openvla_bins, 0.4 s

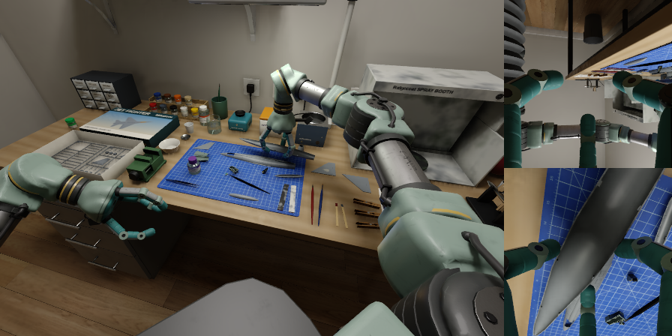R 96 -66 769, 0 77 64, -46 57 -68, 61, tips 0 -39 143, 33 19 143, -34 19 144. L -226 111 505, 84 39 37, -30 -22 93, 58, tips 0 37 146, 32 -19 147, -32 -19 147. Camera 493, 0 -77 -64

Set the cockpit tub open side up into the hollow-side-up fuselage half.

99 164 84 127 115 117 105 128 128 128 128 128 128 128 128 128 128 128 128 128 128 128 105 128 128 128 128 128 128 128 128 128
